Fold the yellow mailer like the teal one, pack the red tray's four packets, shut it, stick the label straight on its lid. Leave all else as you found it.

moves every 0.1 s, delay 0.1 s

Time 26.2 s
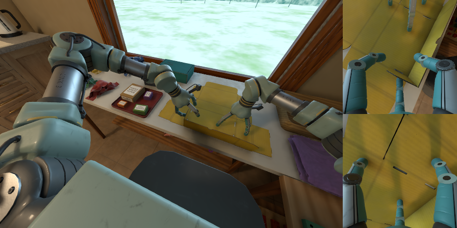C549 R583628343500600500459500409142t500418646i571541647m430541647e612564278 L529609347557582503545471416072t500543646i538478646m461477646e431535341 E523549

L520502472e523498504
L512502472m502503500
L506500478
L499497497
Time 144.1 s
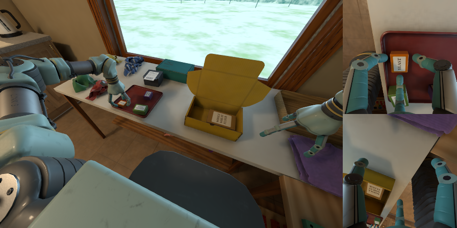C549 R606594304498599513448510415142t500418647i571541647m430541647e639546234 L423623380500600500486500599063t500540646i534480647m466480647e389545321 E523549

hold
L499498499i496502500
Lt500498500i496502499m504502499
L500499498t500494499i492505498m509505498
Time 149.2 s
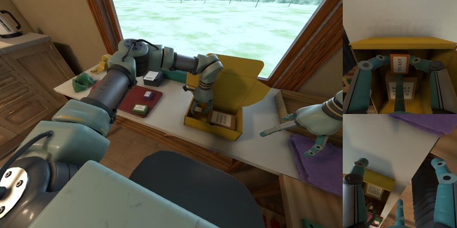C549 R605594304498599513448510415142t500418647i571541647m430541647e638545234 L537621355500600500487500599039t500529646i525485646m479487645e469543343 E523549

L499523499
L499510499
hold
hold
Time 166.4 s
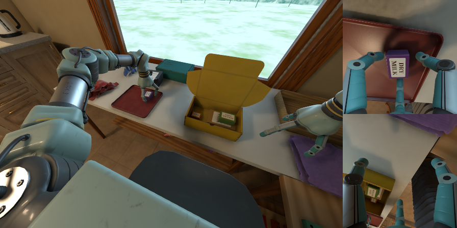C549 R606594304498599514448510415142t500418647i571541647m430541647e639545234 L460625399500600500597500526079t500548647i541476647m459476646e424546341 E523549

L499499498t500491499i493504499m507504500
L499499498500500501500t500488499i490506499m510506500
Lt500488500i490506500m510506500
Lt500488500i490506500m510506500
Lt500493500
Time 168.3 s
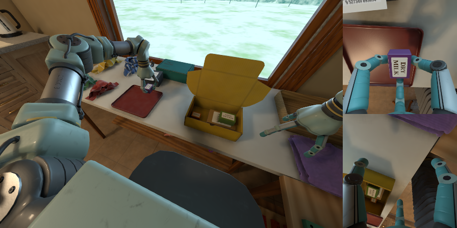C549 R606594304498599514448511415142t500418647i571541647m430541647e639545234 L469604394500600500600500501046t500531646i528484646m474485646e425533339 E523549

L561479465499540500500
L564486464500540500500i489510496
L565490464500540500500
L565494463500540500500
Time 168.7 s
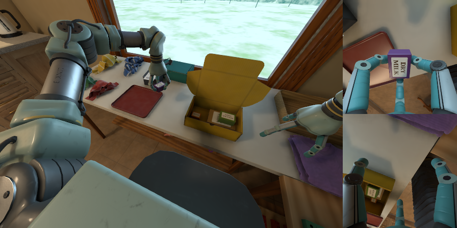C549 R606594304498599513448510415142t500418647i571541647m430541647e638545234 L490598382499600500589501455046t500532646i528484646m474485646e434527340 E523549

L565496463499539499500
L565498463499539499500
L564499463500539499500
L564501463500540500500
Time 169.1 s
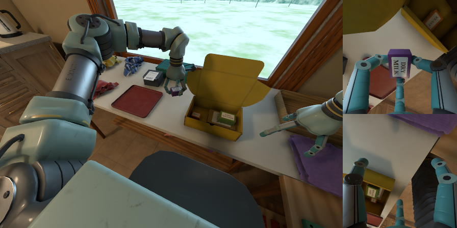C549 R605594304498599513448510415142t500418647i571541647m430541647e638545234 L513597370500600500559500419046t500532646i529484646m474485646e449526341 E523549

L564502463500539500500
L565503464500534500500
L564505464500527499500
L559514466500517499500
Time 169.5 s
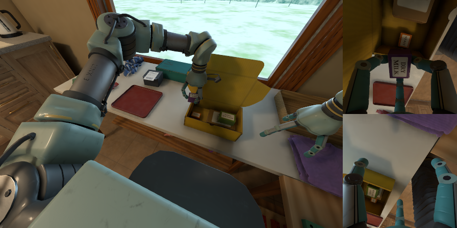C549 R605594304498599514448510415142t500418647i571541647m430541647e638545234 L535599358499600500520500402046t500532646i529484646m474485646e469526339 E523549

L552524470i489510495m508505497
L534535480
L517538490
L504532497
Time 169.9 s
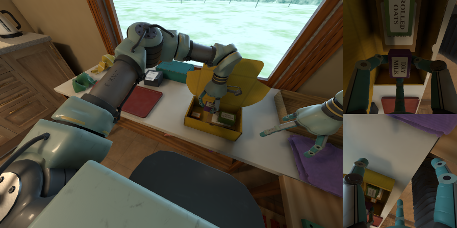C549 R605594304498599514448510415142t500418647i571541647m430541647e638545234 L550609350499600500513500401046t500532646i529485646m474485646e482534337 E523549

L499522499
L498511499
Lm507506497
hold
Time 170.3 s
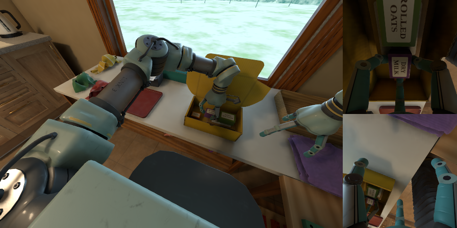C549 R605594304498599514448510415142t500418647i571541647m430541647e638545234 L550615350500600500513500401046t500532646i529485646m474485646e483537338 E523549

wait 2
Lt500495498i495505498m504503499
L498498499t500499500i500500501m501500500
L498497499t500501500i501499500m499499500
L499496499t500503500i502499500m497499500
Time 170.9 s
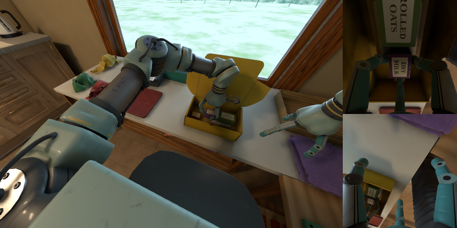C549 R605594304498599514448510415142t500418647i571541647m430541647e638545234 L550615350500600500513500401048t500533646i529484646m474485646e482537338 E523549

L499494500t500504500i503499500m496498500
L499491500t500506500i505498500m494496500
L499485500m495496500
L498479499i502498500m496497500
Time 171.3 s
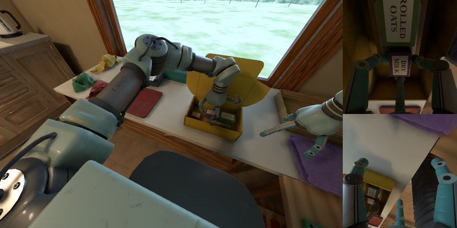C549 R605594304498599514448510415142t500418647i571541647m430541647e638545234 L550613350500600500513500401058t500538646i533482646m469483646e482536338 E523549

L498472499t500501500
L497468499
L490467503
L483470506
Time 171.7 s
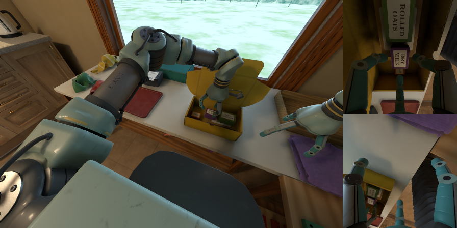C549 R605594304498599514448510415142t500418647i571541647m430541647e638545234 L550604350500600500513500401062t500540646i534481646m466481646e481529337 E523549

L483479506
hold
L496496500
hold
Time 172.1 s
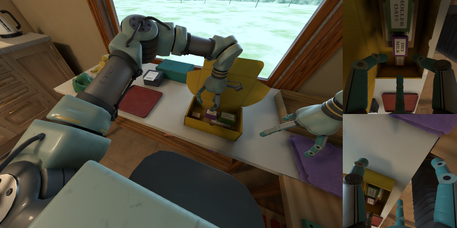C549 R605594304498599514448511415142t500418647i571541647m430541647e638545234 L545598352500600500513500401062t500540646i534481646m466481646e477526337 E523549

hold
R499496503501498501500t500508500i493496500m507496500 L494495496t500492500i493504500m507504500
R499494506502497501500t500512500i489494500m510494500 L488491493t500488500i490506500m510505500
R499492510503495502500i490494500 L482487490t500488500i490506500m510505500
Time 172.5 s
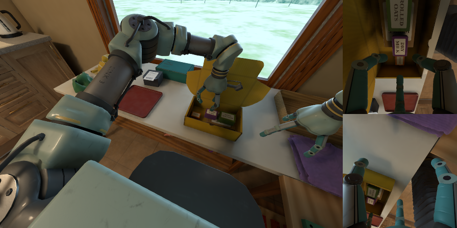C549 R605594305497599514449511414133t500425647i565537647m436537648e638545234 L544597351500600500513500401051t500533647i530483647m471483646e475525337 E523549

R499491512503494502500t500508499i491494499m508495499 L479485489499499500500t500499500i498501500m501501500
R499491513503493503500t500506499i490494499m508495499 L477485490497494499500t500495499i493503498m506504499
R499491513504493503500t500506500i490494500m509495500 L475486493495489499500t500499500i499500500m501501500
R499491513504493503500t500506500i489494500m510494500 L472488497494485498500t500494499i494503499m505503499
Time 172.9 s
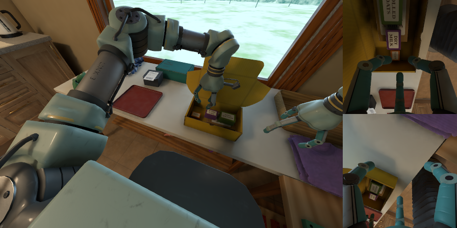C549 R606591309493598517455512412112t500434646i554531646m445532647e638545236 L538593348500600498517498401039t500528646i524486646m476486646e467522338 E523549

R499491513504493502500t500507500i488494500m510494500 L471490500493484498500t500498501i499501501m501500501
R500491513503493502500t500508500i489494500m510494500 L471492503493484498500t500498499i497502499m503502499
R500490513503493503500t500508500i489494500m510494500 L471493506493484498500t500494498i492505497m508505497
R500490513504494503500t500508500i490494500m510494500 L471494507494484498500t500500501i501500500m500500501
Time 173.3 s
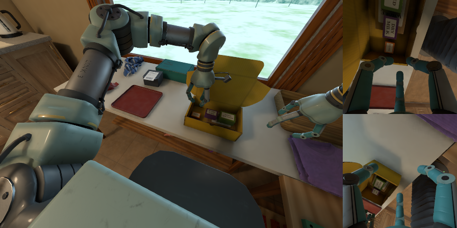C549 R606589314488597520462515409088t500442647i542524646m456525647e637545238 L529590348504600491535490407032t500524646i521488646m479488646e456522340 E523549

R500490513504494503500t500509500i490494500m510494500 L471494508494483498500t500501501
R499491513504493503500t500509500i490494500m511494500 L472495509493483498500
R499491513504493503500t500511500i490494500m511494500 L472495510493484498500
R499491513503493502500t500512500i490494500m511494500 L472495510493484499500t500501500i501499501
